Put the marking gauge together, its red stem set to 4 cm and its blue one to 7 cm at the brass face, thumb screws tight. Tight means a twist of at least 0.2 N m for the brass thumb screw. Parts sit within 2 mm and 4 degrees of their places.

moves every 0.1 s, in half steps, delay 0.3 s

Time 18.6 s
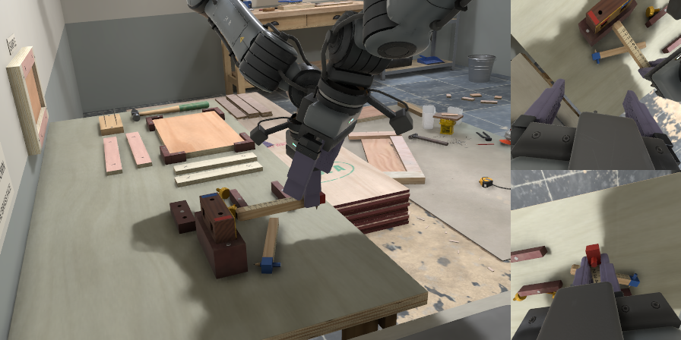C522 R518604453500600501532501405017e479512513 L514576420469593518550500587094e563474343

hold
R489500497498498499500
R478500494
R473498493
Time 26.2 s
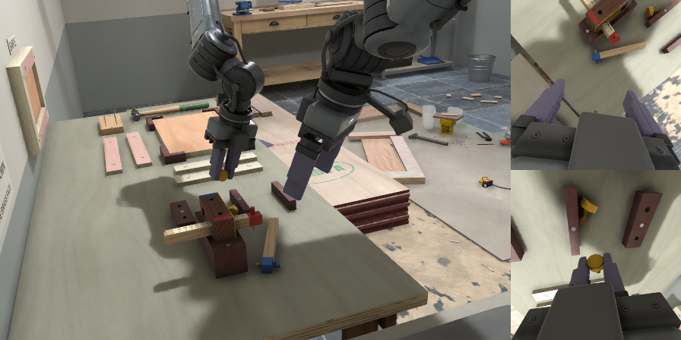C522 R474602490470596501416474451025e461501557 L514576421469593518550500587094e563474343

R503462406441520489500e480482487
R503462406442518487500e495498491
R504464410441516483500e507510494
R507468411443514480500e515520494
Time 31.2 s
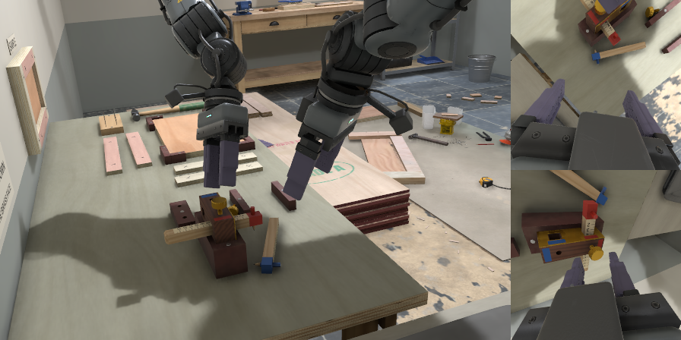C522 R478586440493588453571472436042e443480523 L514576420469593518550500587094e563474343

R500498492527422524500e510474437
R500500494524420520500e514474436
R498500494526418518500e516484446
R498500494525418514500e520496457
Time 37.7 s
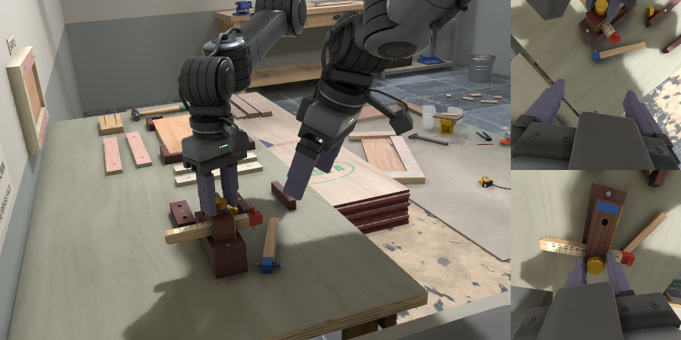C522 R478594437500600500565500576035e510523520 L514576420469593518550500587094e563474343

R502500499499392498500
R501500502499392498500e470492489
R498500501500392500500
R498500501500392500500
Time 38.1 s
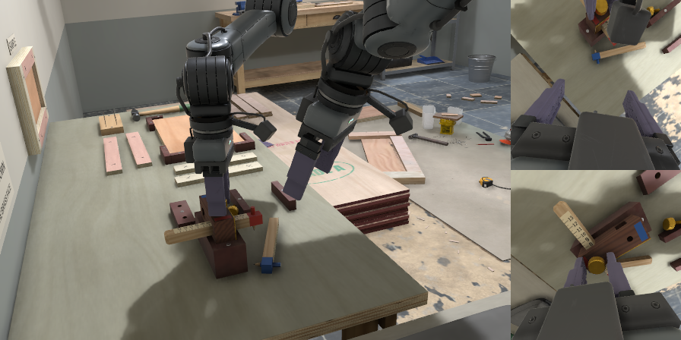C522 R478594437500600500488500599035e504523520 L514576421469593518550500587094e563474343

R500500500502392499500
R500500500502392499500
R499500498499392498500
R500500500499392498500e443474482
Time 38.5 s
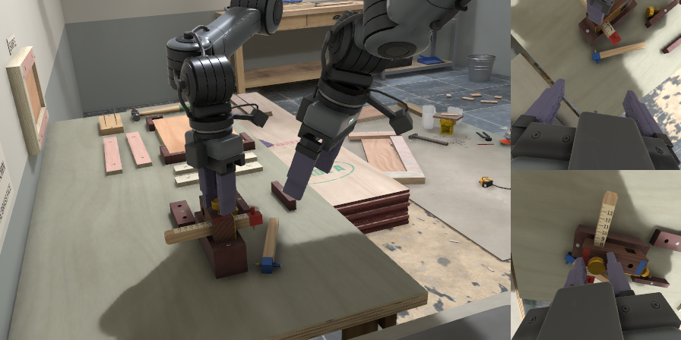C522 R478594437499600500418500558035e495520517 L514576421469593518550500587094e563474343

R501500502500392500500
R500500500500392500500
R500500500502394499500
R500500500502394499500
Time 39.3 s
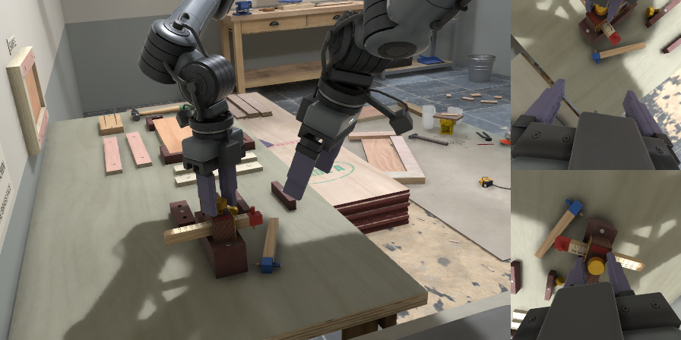C522 R478594437500600500450500413035e474508510 L514576420469593518550500587094e563474343

R502500499499392498500
R500500500500392500500
R500500500500392500500
R499498498500390500500
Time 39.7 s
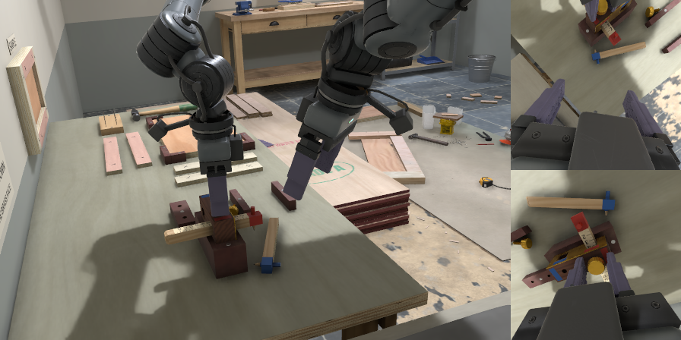C522 R478594437500600500531500405035e467502507 L514576420469593518550500587094e563474343

R500498500500390500500
R500500500500392500500
R500500500500392500500
R500500500500390500500
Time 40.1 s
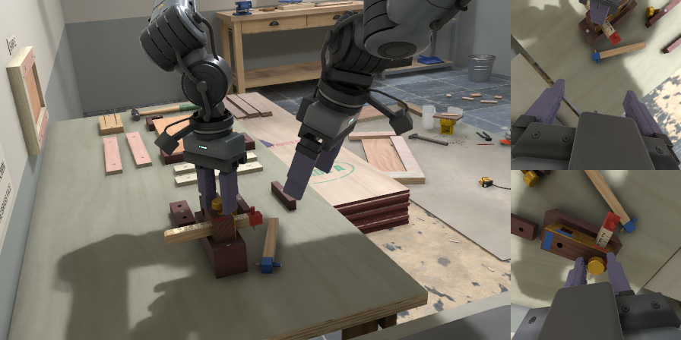C522 R478594437500600500592500460035e461494503 L514576420469593518550500587094e563474343

R500500500500392500500
R500500500500392500500
R502498499500390500500e494470477
R500498500502398499500e498484486
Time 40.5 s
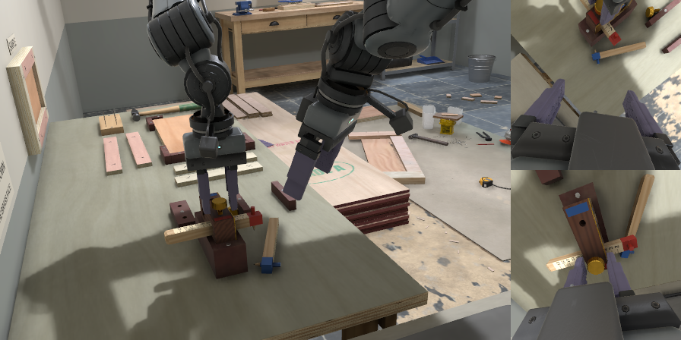C522 R478595437500600500591501541035e458486497 L514576421469593518550500587094e563474343

R500500500502438499500
hold
hold
hold
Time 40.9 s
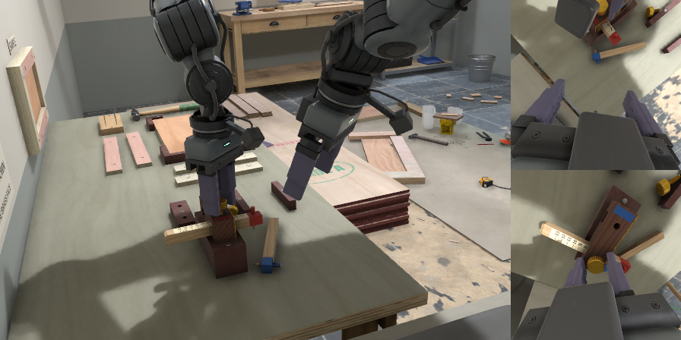C522 R478594437500600500545500589035e457482494 L514576421469593518550500587094e563474343

R500500500500500500466
hold
hold
hold
hold
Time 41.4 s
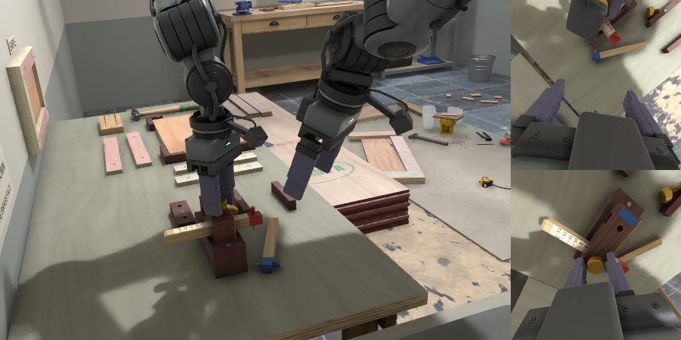C522 R478594437500600500544500590034e457482494 L514576421469593518550500587094e563474343

hold
R500500500500524500500
R500500500500570500500
R500500500498600501500
R500500500498608501500
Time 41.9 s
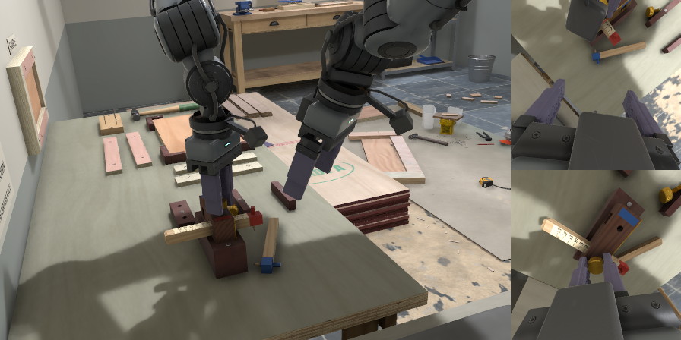C522 R478594437500600500546500589025e458483494 L514576420469593518550500587094e563474343

R500500500500608500500
R500500500500608500500
R500500500500610500500
R500500500500610500500
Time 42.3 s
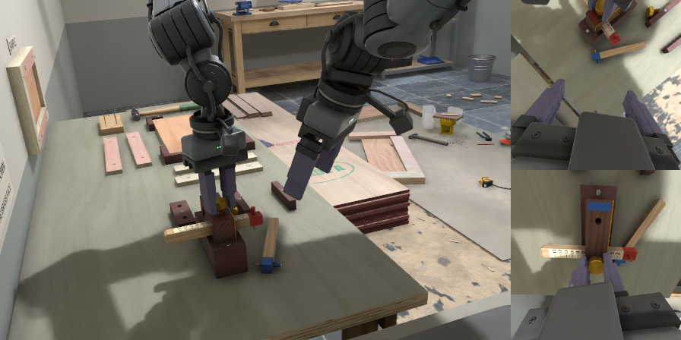C522 R478594437500600500594500535025e460490499 L514576421469593518550500587094e563474343

R500500500500608500500
R500500500500608500500
R500500500500610500500
R500500500500610500500e531536521
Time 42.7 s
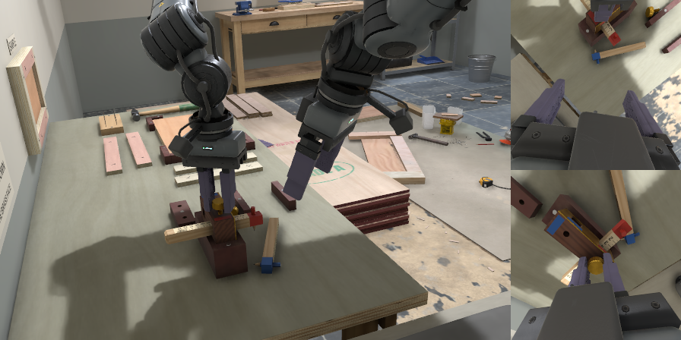C522 R478594437500600500588500453025e463497504 L514576421469593518550500587094e563474343

R500500500500608500500
R500500500500608500500
R500500500500610500500
R500500500500610500500
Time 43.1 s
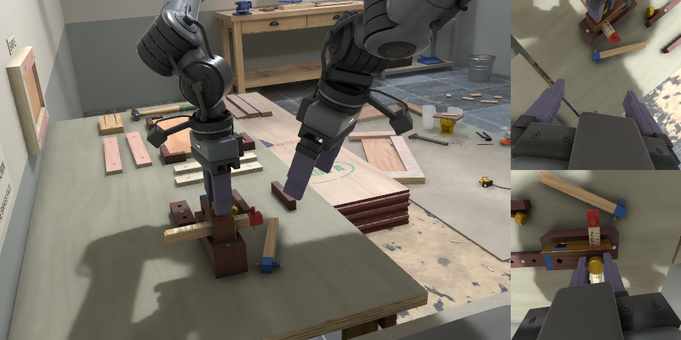C522 R478595437500600500525500403025e470505509 L514576421469593518550500587094e563474343

R502500499500608500500
R502500499500608500500
R500500500500608500500
R500500500500608500500
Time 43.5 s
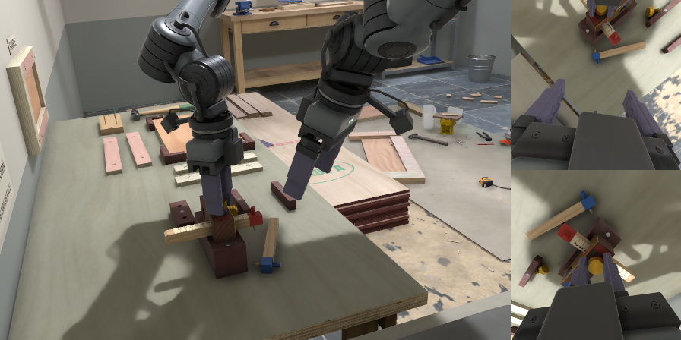C522 R478595437500600500444500417025e478511512 L514576420469593518550500587094e563474343

R499500498500610500500
R499500498500610500500
R500500500500608500500
R500500500500608500500
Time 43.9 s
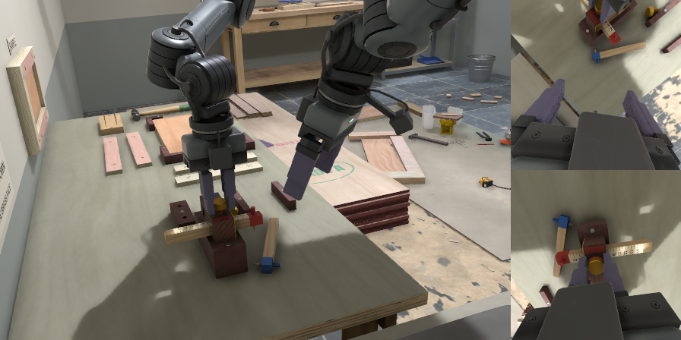C522 R478595437500600500401500485025e488517515 L514576421469593518550500587094e563474343

R500500500500608500500
R500500500500608500500
R500500500500608500500
R500500500500608500500
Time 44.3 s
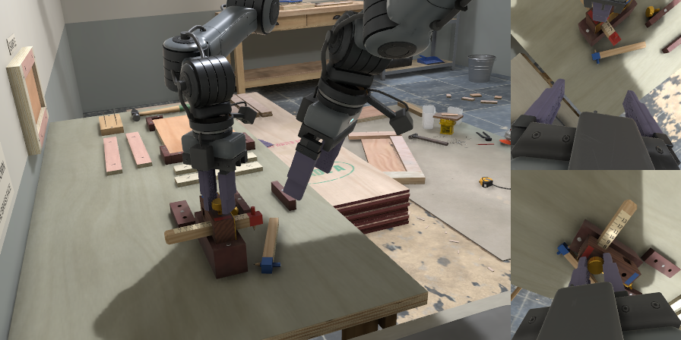C522 R478595437500600500423500564025e499521518 L514576420469593518550500587094e563474343

R500500500500608500500
R500500500500608500500
R500500500500608500500
R500500500500608500500
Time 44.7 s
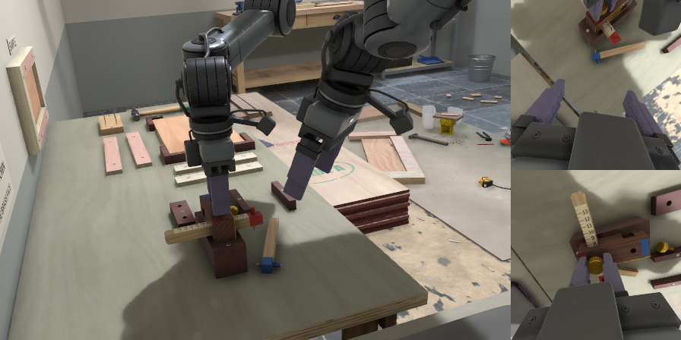C522 R478595437500600500496500600025e507523520 L514576420469593518550500587094e563474343

R500500500500584500510
R500500500500538500500
R500500500500508500500
hold
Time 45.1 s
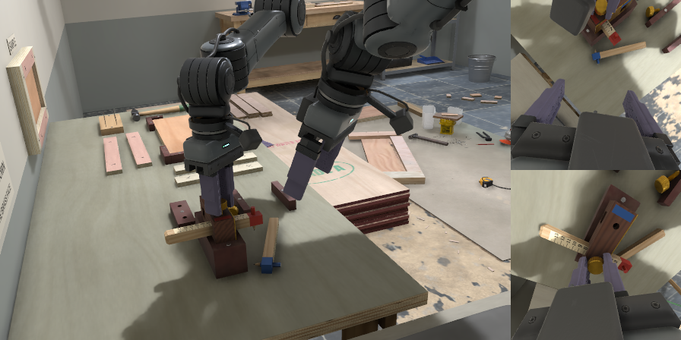C522 R478595437500600500569500572025e511523520 L514576420469593518550500587094e563474343

hold
hold
R500500500500474500500
R500500500500430500500
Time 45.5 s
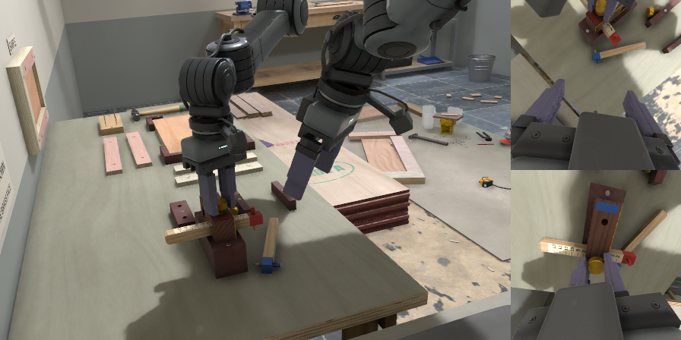C522 R478595437500600500576500565033e511523520 L514576421469593518550500587094e563474343

R498500501500402500500
R498498499500392500500e474498503
R499500498500390500500
R500500500500392500500
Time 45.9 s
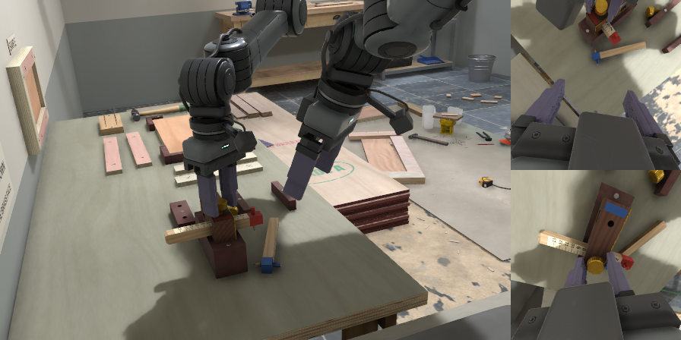C522 R478595437500600500549500587035e509523521 L514576421469593518550500587094e563474343

R502500501499392498500
R500500500499392498500
R498500501500392500500e461488486
R500500500500392500500
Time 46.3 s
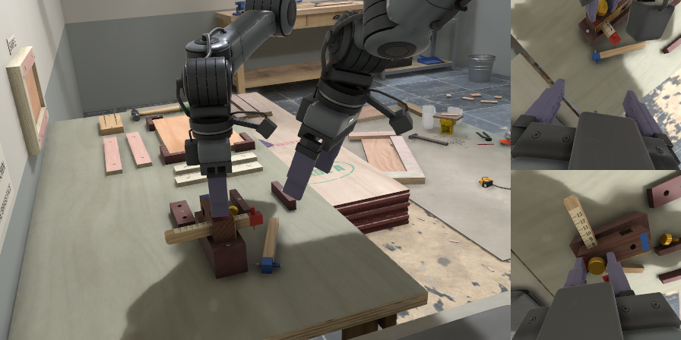C522 R478595437499600500468500595035e503523520 L514576421469593518550500587094e563474343

R500500500502392499500
R500500500502392499500
R499498498499392498500
R500500500499392498500
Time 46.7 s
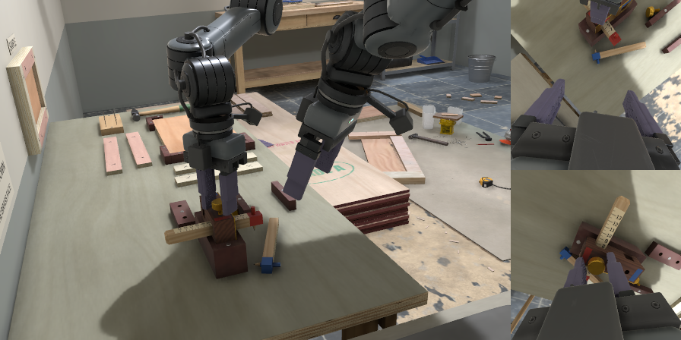C522 R478595437499600500408500540035e494520517 L514576420469593518550500587094e563474343

R500500500500392500500
R500500500500392500500
R500500500502392499500
R500500500502392499500
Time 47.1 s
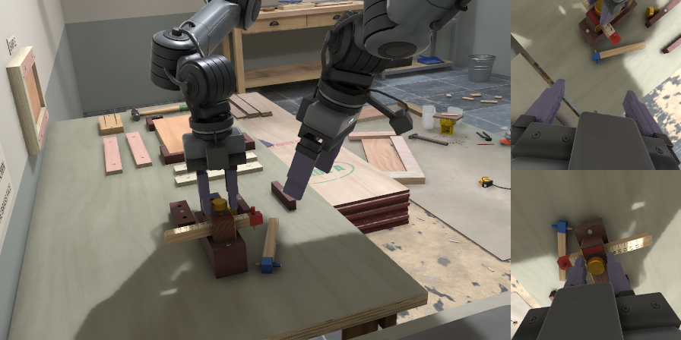C522 R478595437500600500409500458035e482514514 L514576421469593518550500587094e563474343

R501498498500392500500
R500500500500392500500
R500500500500392500500
R500500500499392498500
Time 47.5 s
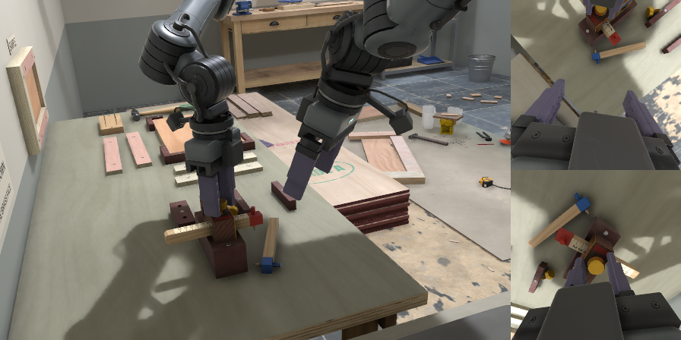C522 R478595437500600500470500405035e473508510 L514576420469593518550500587094e563474343

R500500500499392498500
R500500500500392500500
R502498499500390500500
R500498500500390500500
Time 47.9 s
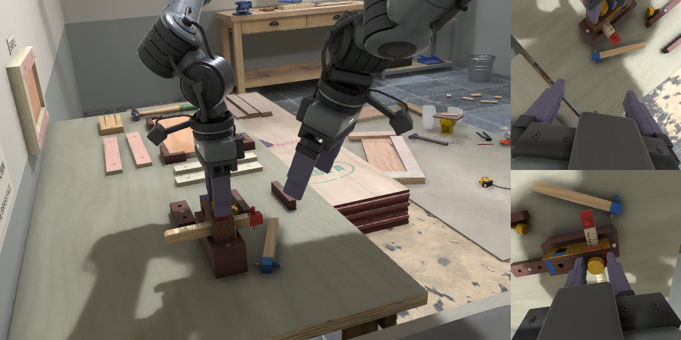C522 R478595437500600500550500413035e466501507 L514576420469593518550500587094e563474343

R500500500500392500500
R499500498500392500500
R499500498500392500500
R500498500500390500500
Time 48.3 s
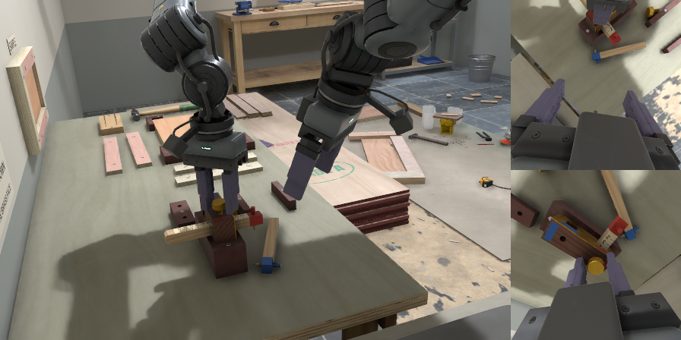C522 R478595437500600500598500480035e461493502 L514576421469593518550500587094e563474343

R500500500500392500500
R500500500500392500500
R500500500502416499500
R500498500502460499500
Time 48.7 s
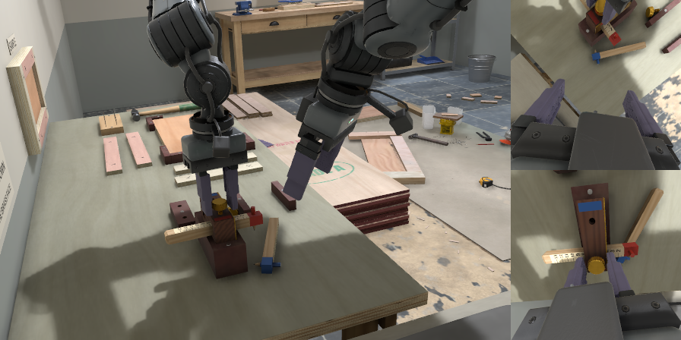C522 R478595437500600500581501559035e458485496 L514576421469593518550500587094e563474343

hold
hold
hold
R500502500500500500466
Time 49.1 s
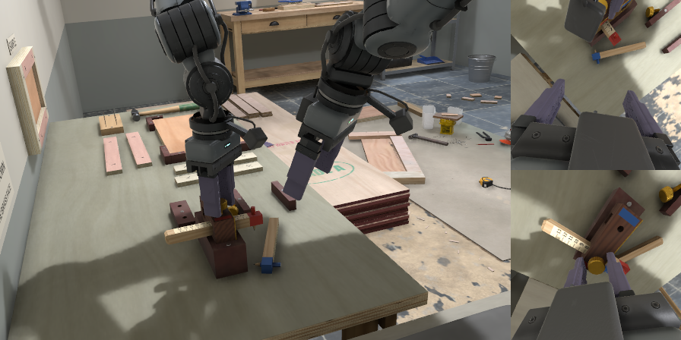C522 R478595437500600500544500590035e457481493 L514576420469593518550500587094e563474343

hold
hold
hold
hold
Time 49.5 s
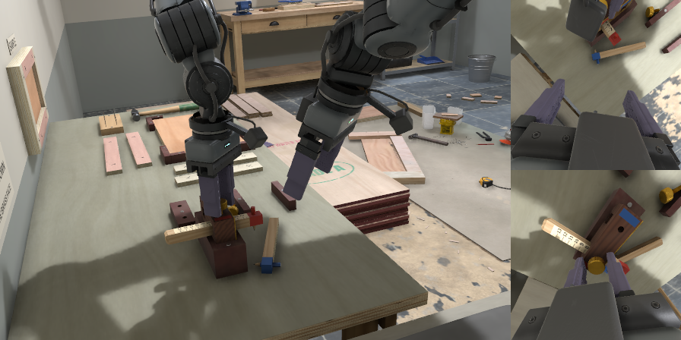C522 R478595437500600500544500590035e457481493 L514576421469593518550500587094e563474343

hold
hold
hold
R500498500500526500500
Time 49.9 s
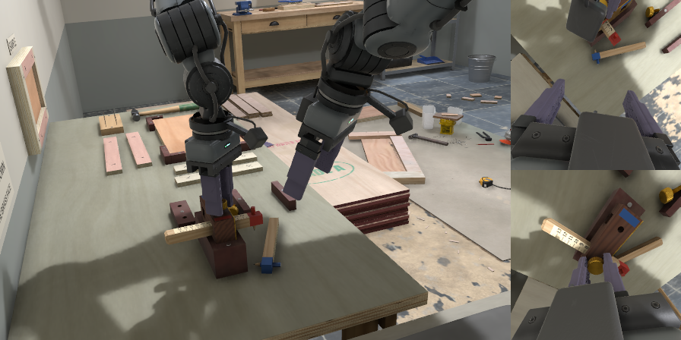C522 R478595437500600500544500590025e457481493 L514576421469593518550500587094e563474343

R500498500500570500500
R500500500500600500500
R500500500500608500500
R500500500498608501500
R500500500500610500500
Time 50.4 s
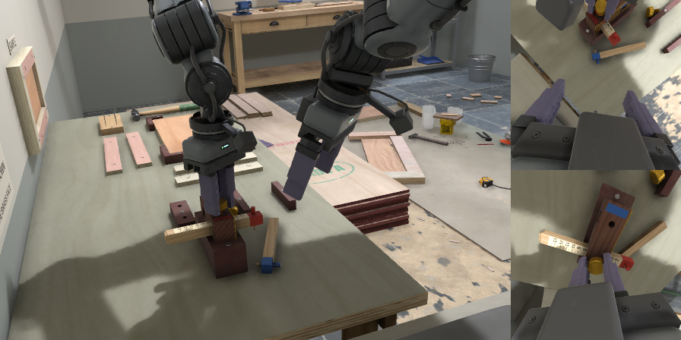C522 R478595437500600500579500562025e458486496 L514576421469593518550500587094e563474343

R500500500500610500500
R500500500500608500500
R500498500500608500500
R500500500500610500500e525538524
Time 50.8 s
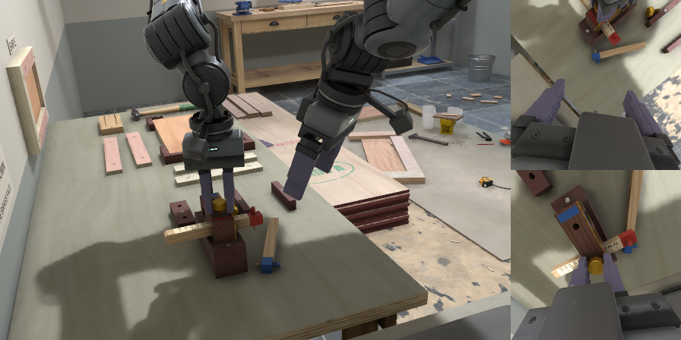C522 R478595437500600500599500483025e461494502 L514576420469593518550500587094e563474343

R500500500500610500500
R500500500500608500500
R500500500500608500500
R500500500500610500500
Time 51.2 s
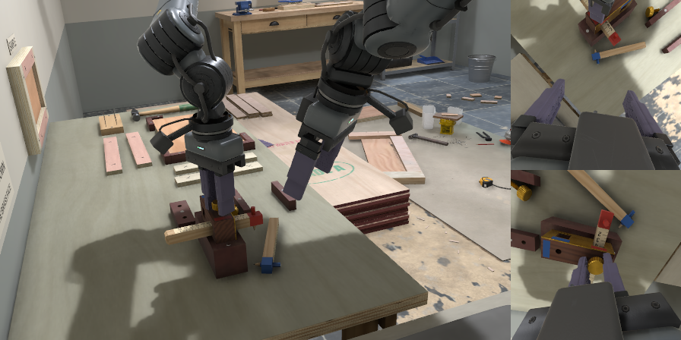C522 R478595437500600500553500415025e466501507 L514576421469593518550500587094e563474343

R500500500500610500500
R500500500500608500500
R500498500500608500500
R500498500500608500500
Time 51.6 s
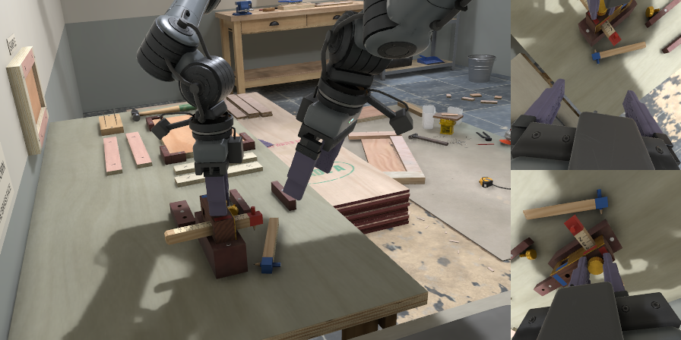C522 R478595437500600500473500404025e473508510 L514576420469593518550500587094e563474342

R500500500500610500500
R501500498500608500500
R500500500500608500500
R500498500498608501500
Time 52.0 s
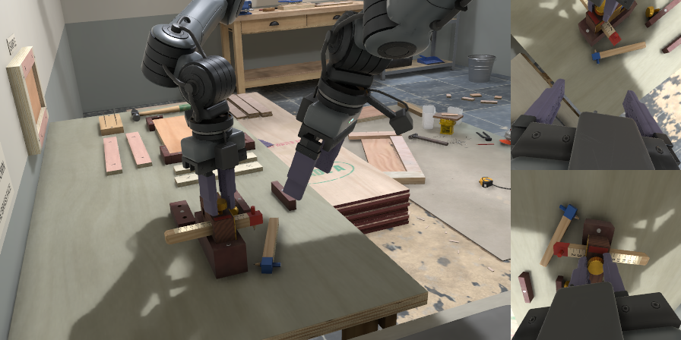C522 R478595437500600500410500456025e482514513 L514576420469593518550500587094e563474343

R500500500498610501500
R500500500500608500500
R500500500500608500500
R500500500500608500500
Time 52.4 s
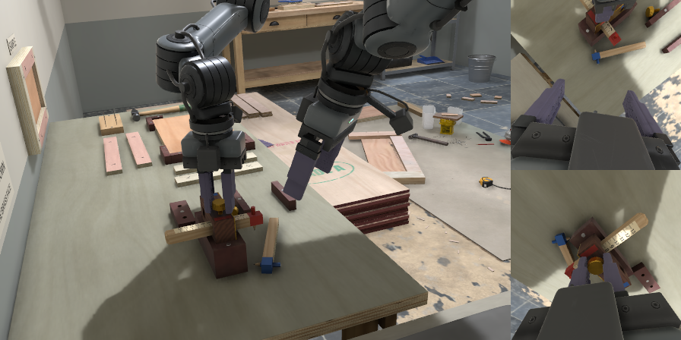C522 R478595437500600500407500537025e494520517 L514576421469593518550500587094e563474343

R500500500500608500500
R500500500500608500500
R500500500500608500500
R500500500501608502500
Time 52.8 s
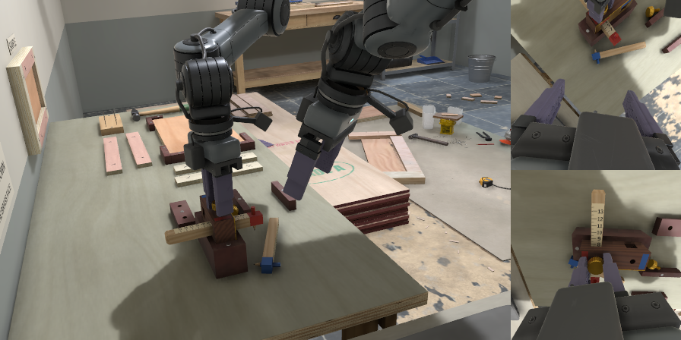C522 R478595437500600500465500594025e503523519 L514576420469593518550500587094e563474343

R500500500501608502500
R500500500500608500500
R500500500500584500510
R500500500501538502500
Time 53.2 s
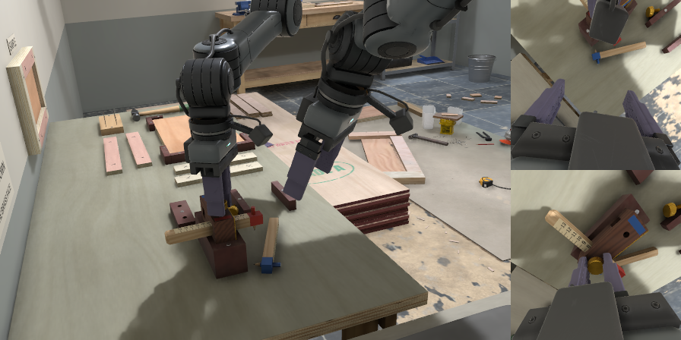C522 R478595437500600500546500589025e509524521 L514576420469593518550500587094e563474343

R500498500500508500500
R500498500500500500500
hold
hold
